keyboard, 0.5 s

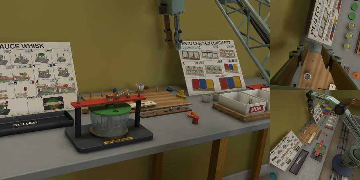R 213 192 1545, 20 97 13, 57 -1 -82, 47. Base. Camera 1303, 2 28 96, 100 -6 0

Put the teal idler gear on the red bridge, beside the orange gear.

> a1 f90 w1
